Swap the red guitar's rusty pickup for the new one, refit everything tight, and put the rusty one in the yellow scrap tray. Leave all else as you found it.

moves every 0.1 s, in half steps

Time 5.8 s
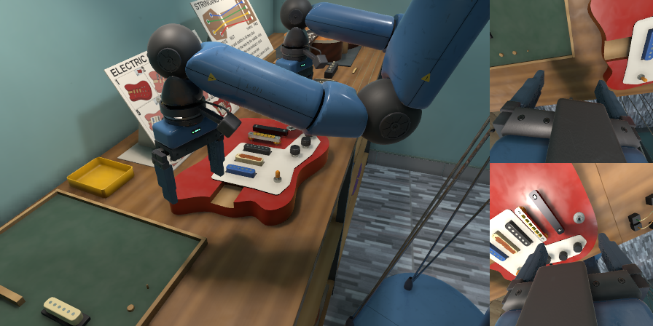C533 R523594469500600500570500572094e601543456 L469587376500600500570500572094e545553372

hold
B499503500
B497510499
B494519499
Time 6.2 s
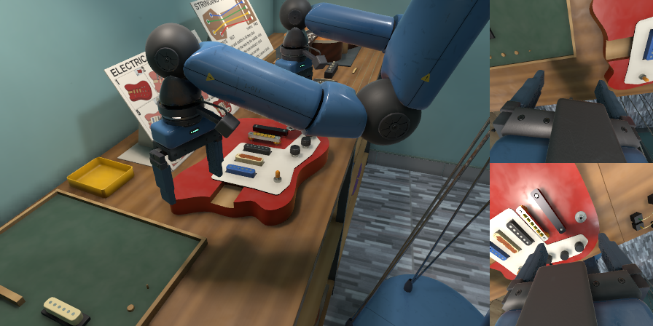C533 R522594468500600500570500572094e600543454 L468587375500600500570500572094e544553371

B492527499
B490533498
B489538498
B488540498
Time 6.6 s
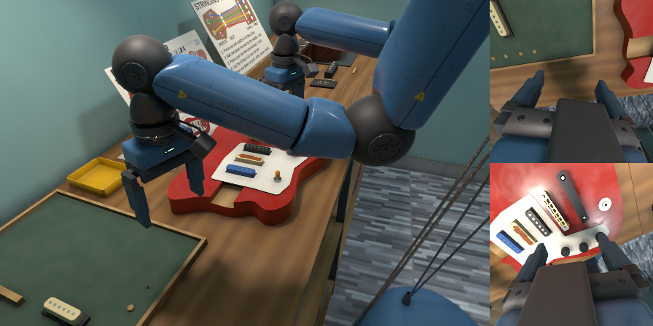C533 R514594453500600500570500571094e594543442 L460587360500600500570500571094e537553358

B488540498
B489536498
B491531498
B493524499
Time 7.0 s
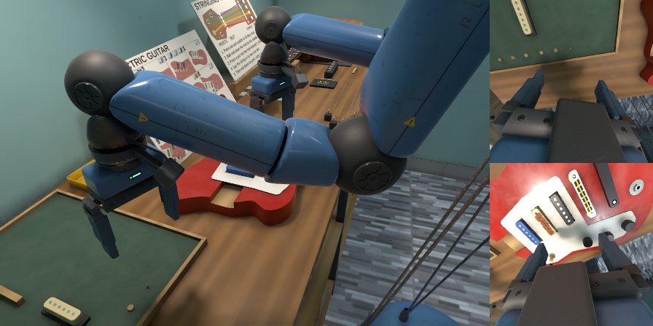C533 R507594439500600500571500571094e586543427 L452587347500600500571500571094e529553344

B495516499
B498507499
hold
hold
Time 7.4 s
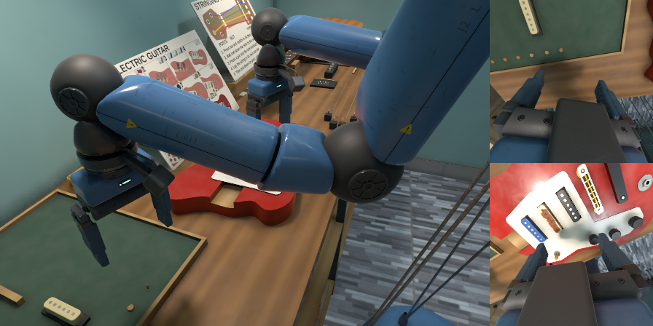C533 R506594437500600500571500571094e584543423 L451587345500600500571500571094e527553340

hold
hold
hold
E500499
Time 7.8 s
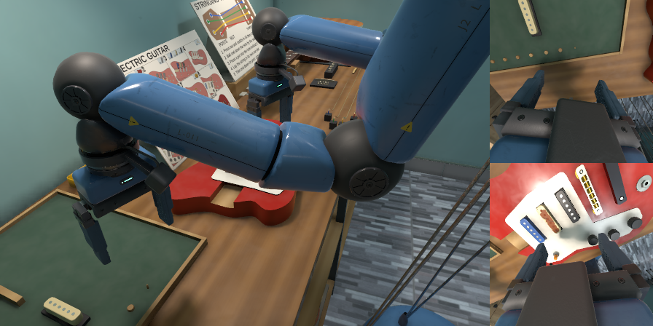C533 R506594437500600500571500571094e584543423 L451587345500600500571500571094e527553340

E504484
E511457
E518431
E520420
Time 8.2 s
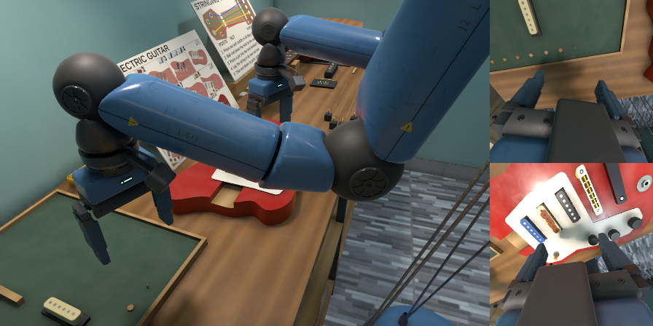C533 R506594437500600500571500571094e584543423 L451587345500600500571500571094e527553340

E517432
E510458
hold
hold
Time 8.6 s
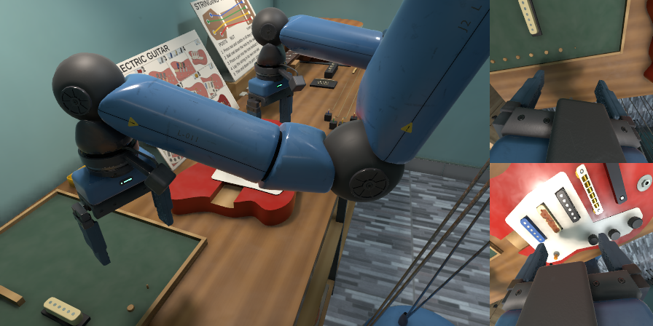C533 R506594437500600500571500571094e584543423 L451587345500600500571500571094e527553340

hold
hold
hold
hold
R522500512 L517508519500498500460
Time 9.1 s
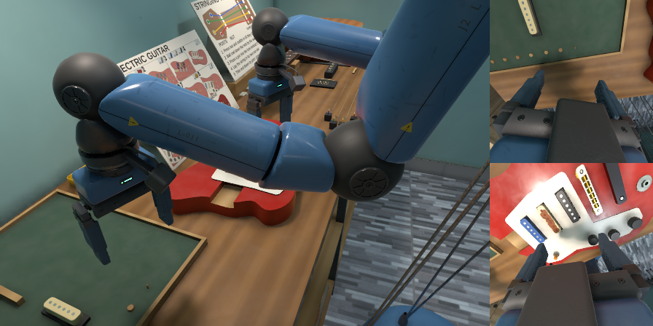C533 R506594437500600500571500571094e584543423 L451587345500600500571500571094e527553340

R549500525 L535516542500496500460
R577500540 L555518566500494500460
R599498552 L571514583500490500500
R610498557500502500500 L577510592502486499500
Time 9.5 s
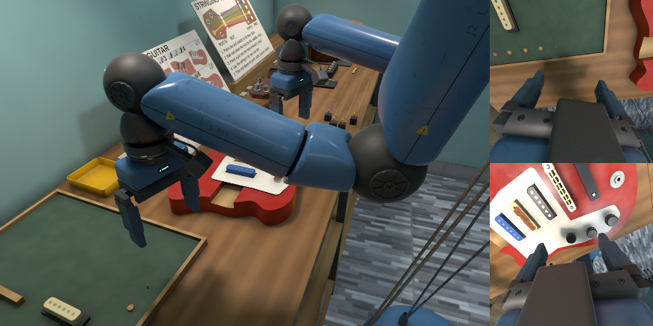C533 R521594445500600500571500571094e597550424 L462591358500600499567500574094e537555342

R612500558 L578508596502484499500
R612500556 L578508596502484499500
R610500557501502497500 L577510594502484499500
R610500558 L577512594502484499460
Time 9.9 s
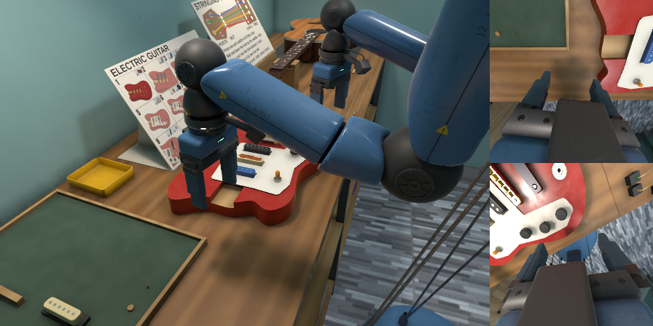C533 R546593458499600500572501570094e615555423 L479593379500600499557501582066e547557343

R610500558 L578512596502484499470
R610500558502502499500 L578514596502484499500
R613500560 L578516596502484499500
R612500558 L575516593502486499500
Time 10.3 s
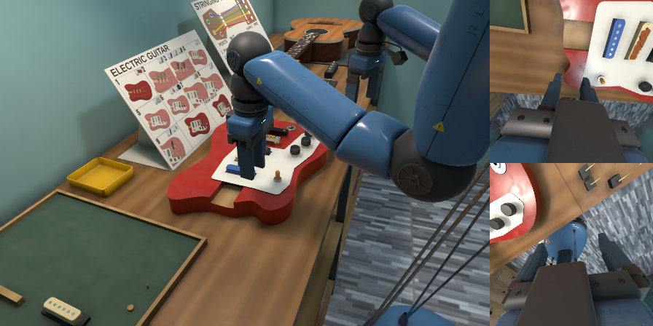C533 R571593471499600500573500569094e628557419 L497596400499600500547501588036e550557344

R610500558499502498500 L567516585501486497500
R610500558 L549520562501488497500
R610502558501502497500 L528522536
R608500557 L511514517502498499500
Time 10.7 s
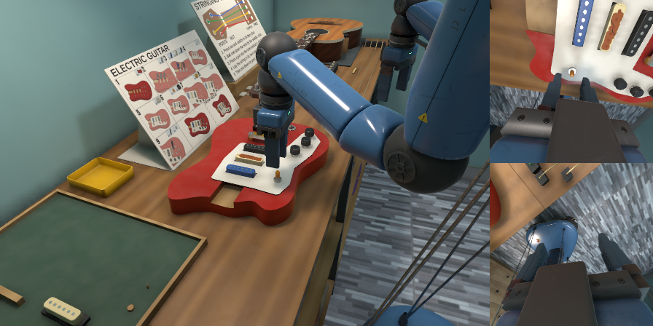C533 R595593483499600500573501568094e632557416 L508601414500600499540501592036e550557348

R599500552
R575500541
R550498527
R526500515501502497500
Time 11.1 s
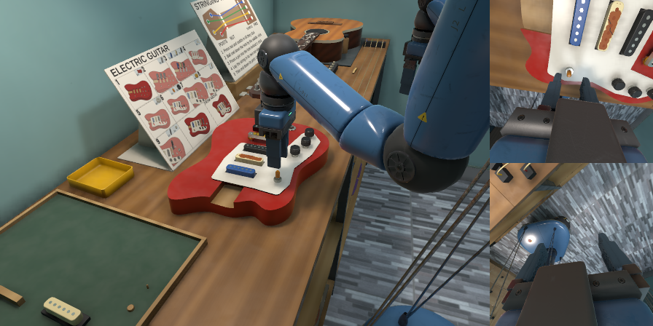C533 R612593492499600500574501568094e631557418 L508601415500600500539500592036e550557348

hold
hold
R500498500
R500500500
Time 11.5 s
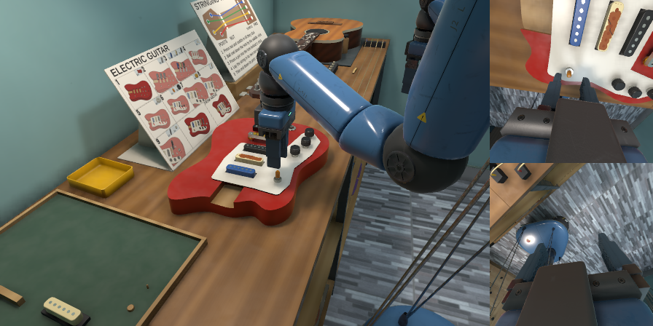C533 R613593493500600500574500567094e631557418 L508601415500600500540500592036e550557348

R500510500e500510500 L500508500e500510500
R500524500e500524500 L500524500e500524500
R500530500e500534500 L500532500e500534500
R500526500e500528500 L500526500e500528500
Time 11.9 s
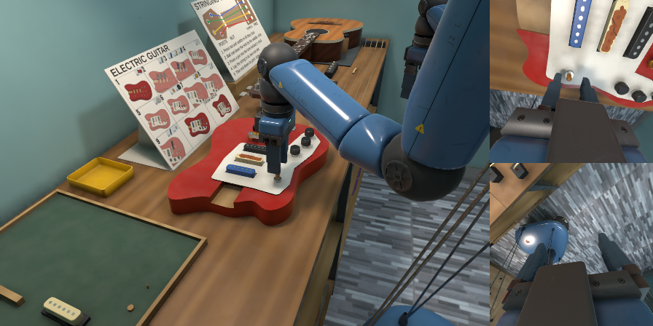C533 R613598493500600500574500567094e631562418 L508606415500600500540500592036e550561348

R500512500e500514500 L500512500e500514500
hold
hold
hold
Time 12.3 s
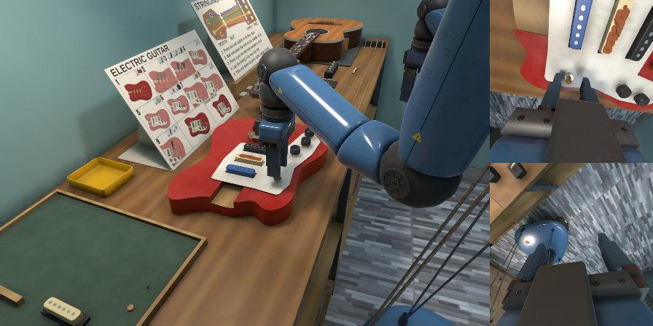C533 R613599493500600500574500567094e631563418 L508607415500600500540500592036e550563348

hold
L500506496
L501512493
L500514494
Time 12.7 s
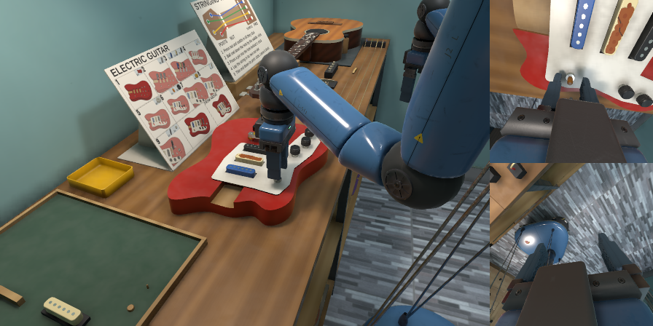C533 R613600493500600500574500567094e631563418 L508608414500600500540500592036e550563347

L501512497
L502508499
L500502500
hold
L500500500500500500464
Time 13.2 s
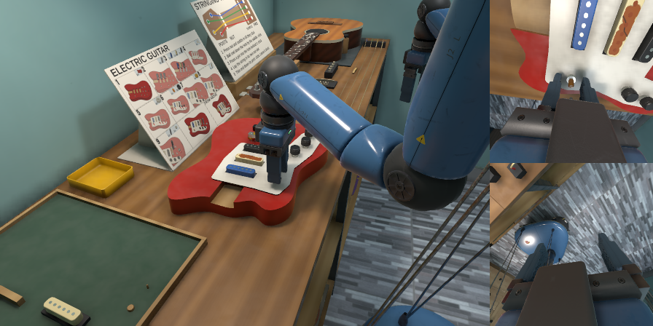C533 R613600493500600500574500567094e631563418 L508610413500600500540500592036e551563347

hold
hold
hold
hold
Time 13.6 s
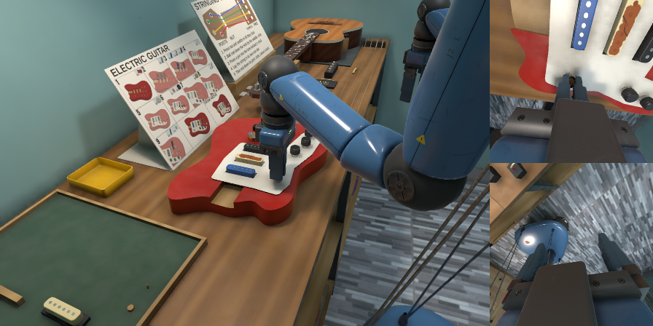C533 R613600493500600500574500567094e631563418 L508611413500600500540500592010e551563347

hold
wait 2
L500492500
L500484500
L500470500
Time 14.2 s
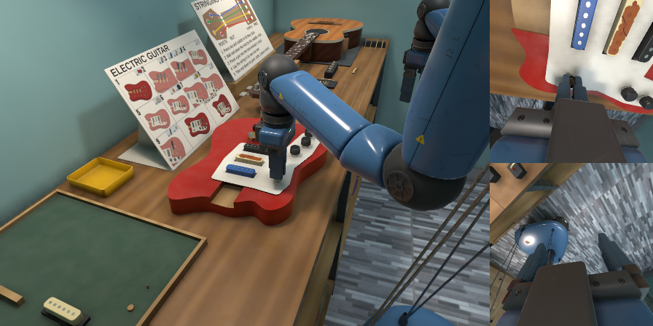C533 R613600493500600500574500567094e631563418 L508610413500600500540500592009e551563347

L496458495
L474464478
L447474461
L423484445
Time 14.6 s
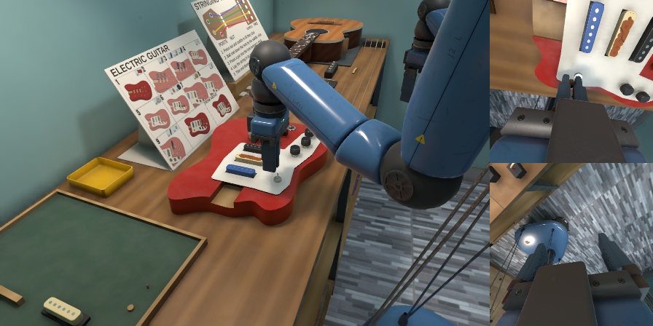C533 R613600493500600500574500567094e631563418 L502602409500600500540500592009e549563347

L410492433
L406496428
L406498428
L407502430
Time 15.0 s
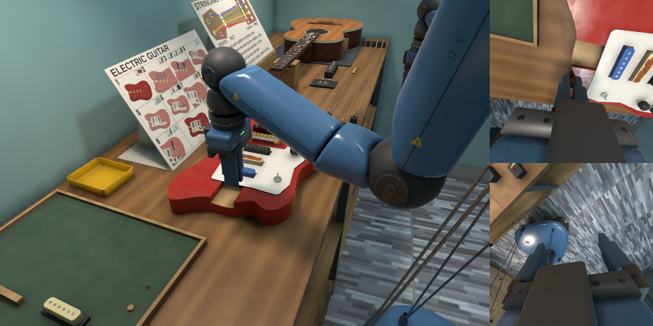C533 R613600493500600500574500567094e631563418 L485601396501600501540499592009e544562348

L407510430
L409524431
L415540435
L429562447
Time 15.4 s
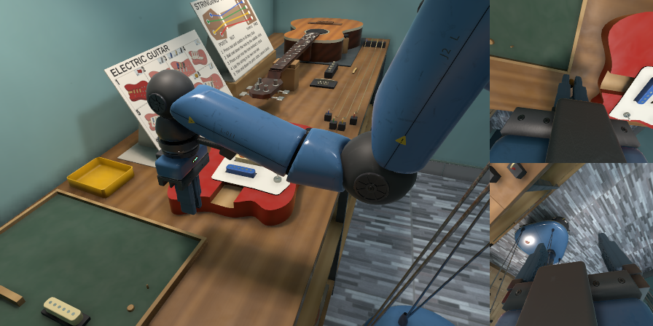C533 R613600493500600500574500567094e631563418 L465604381501600500540499592009e534560348

L447578461
L471574477
L490560491
L498540501
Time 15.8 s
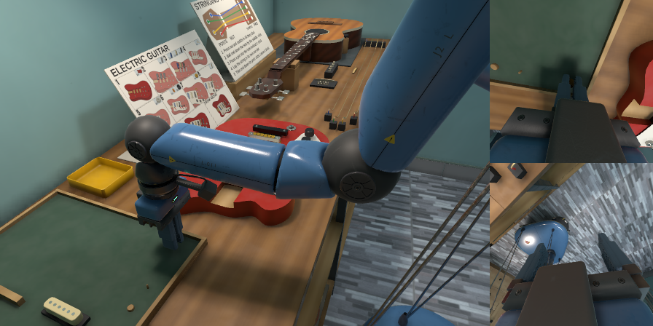C533 R613599493500600500574500567094e631563418 L455620373501600500540500592009e530559347

L501522502
hold
L502504499
hold
hold
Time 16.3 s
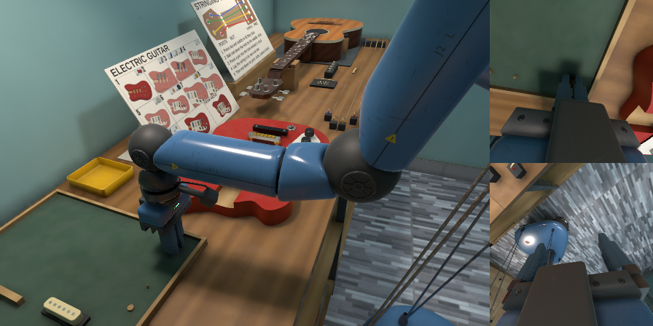C533 R613600493500600500574500567094e631563418 L455624373500600500540500592009e530559347

L502504499500500500515
hold
hold
hold
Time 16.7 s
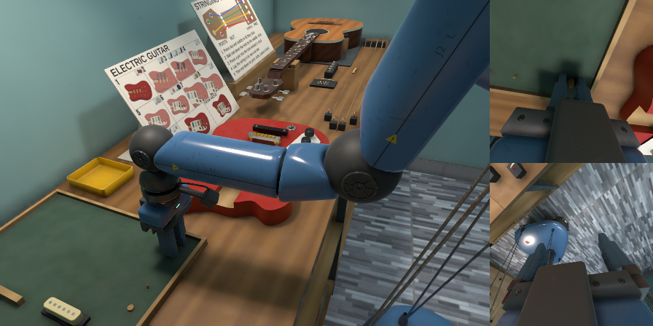C533 R613600493500600500574500567094e631563418 L455624373500600500540500592020e530559347

hold
hold
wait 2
L500490500
L500474500500500500512
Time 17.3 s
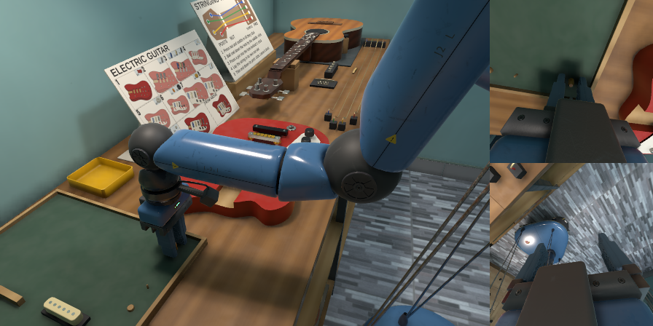C533 R613600493500600500574500567094e631563418 L455623373500600500540500592024e530559347

L503450503
L511432511
L529420529
L550418549
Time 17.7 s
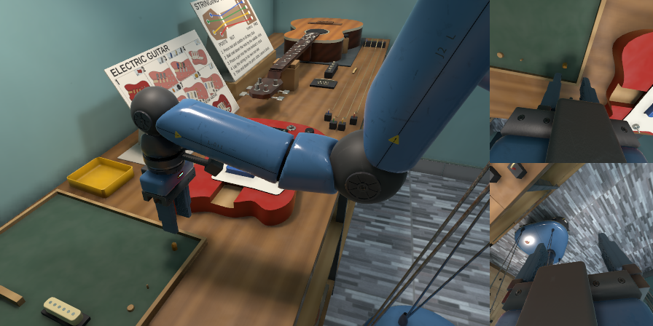C533 R613599493500600500574500567094e631563418 L459607378499600500539500592036e532560348

L569438567
L580460580
L585480586
L586494588
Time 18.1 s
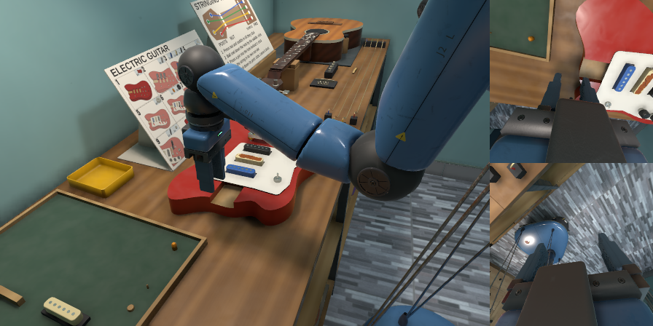C533 R613600493500600500574500567094e631563418 L477599396499600500540501592036e539561350

L587500585
L589500585
L588500587
L588500589
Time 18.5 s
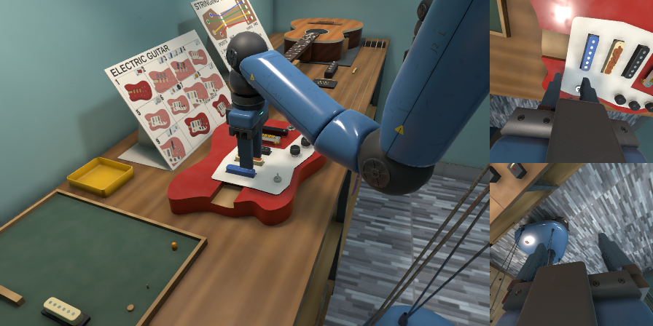C533 R613599493500600500574500567094e631563418 L496599414499600499540501592036e543561353

L588500589
L588502587
L584502582
L577504577
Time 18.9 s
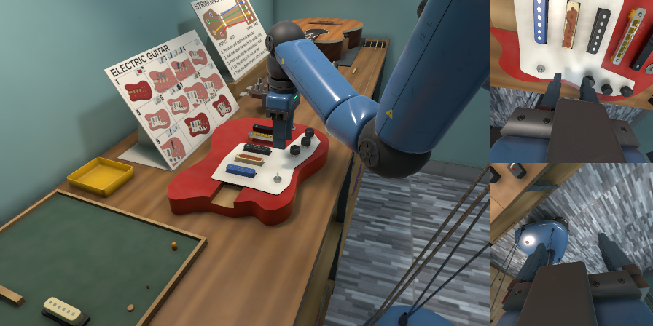C533 R613600493500600500574500567094e631563418 L514599433499600499540501592036e546560361

L556512557
L533516534
L515512515
hold
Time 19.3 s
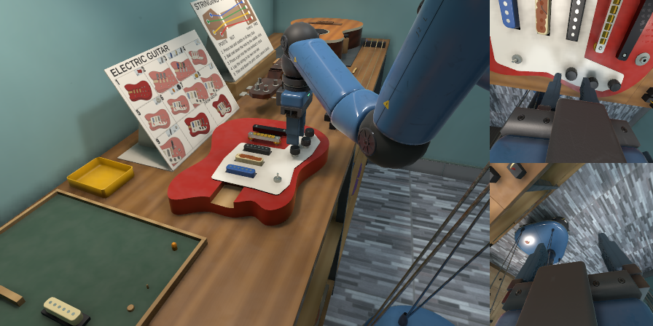C533 R613600493500600500574500567094e631563418 L521602439500600500540500592036e547559365

hold
hold
L500514500
L501528502
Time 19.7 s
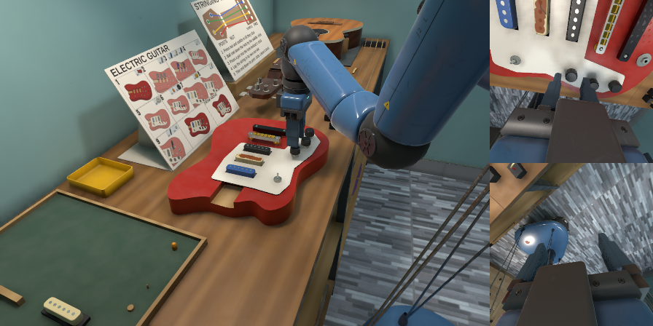C533 R613600493500600500574500567094e631563418 L521604439500600500540500592036e547559365

L502530499
L502526499
L500522500
L500516500
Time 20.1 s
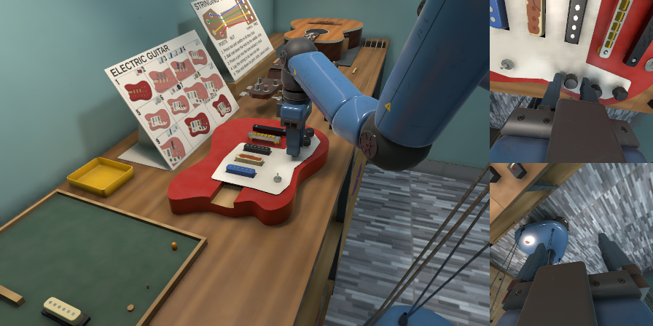C533 R613600493500600500574500567094e631563418 L521610439500600500540500592036e547559364

L500508500
L500502500
hold
L500498500500500500464
hold
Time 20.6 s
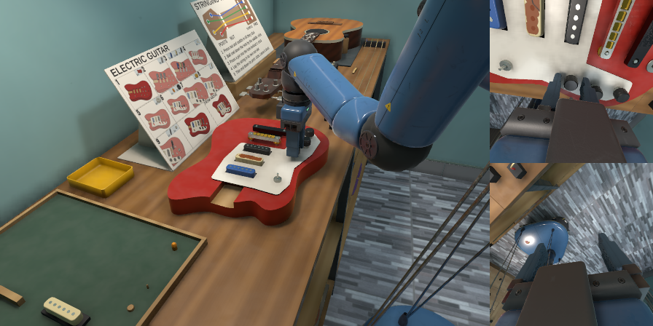C533 R613600493500600500574500567094e631563418 L521610439500600500540500592036e547559364

L500500500
hold
hold
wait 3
L500494500
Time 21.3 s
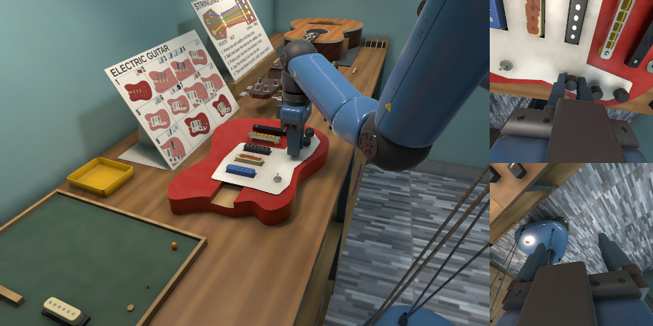C533 R613600493500600500574500567094e631563418 L521610439500600500540500592024e547559364

L500484500
L500468500
L496464495
L473466476
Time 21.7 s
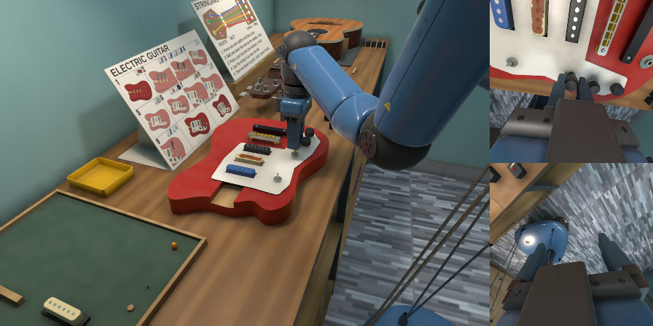C533 R613600493500600500574500567094e631563418 L521606439500600500540500592024e547559364

L445472456
L425484438
L411492426
L405496422
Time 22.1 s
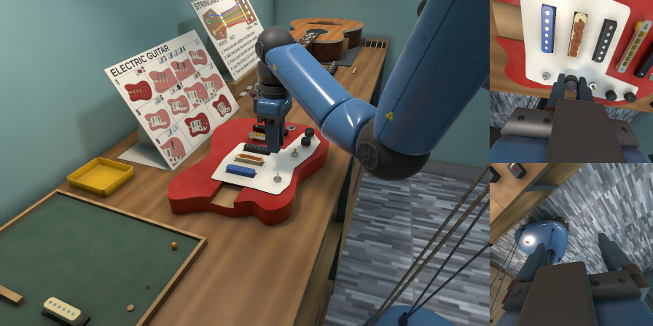C533 R613600493500600500574500567094e631563418 L505601426500600500540499592024e544560359

L405500422
L407502421
L405500422
L405500422
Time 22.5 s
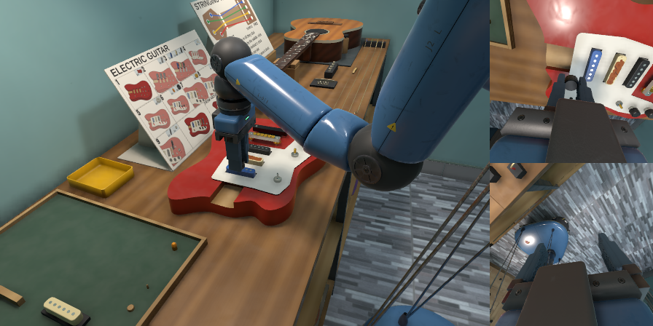C533 R613600493500600500574500567094e631563418 L487601411500600500540499592024e539561354

L405500422
L404504423
L404508425
L409520425
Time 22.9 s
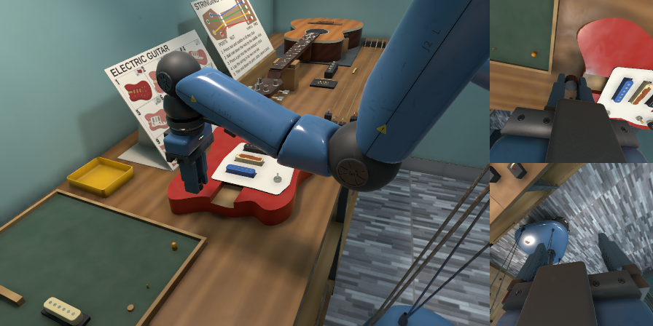C533 R613600493500600500574500567094e631563418 L463601392501600500540499592024e531559353

L412534428
L426560440
L443578456
L468574474
